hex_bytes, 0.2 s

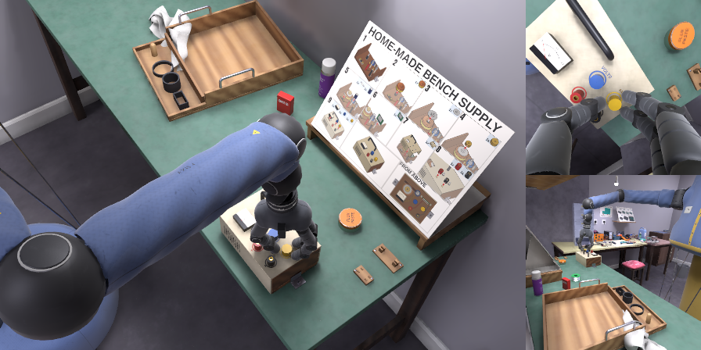R 47 1057 588, 7 100 0, 99 -7 -8, 24, tips 0 -24 177, 15 23 178, -15 23 178. Base. Camera 1159, 0 80 59, 100 0 0

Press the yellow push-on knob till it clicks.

800800800800800800E8380084D8018007C88008007B57FA800800800
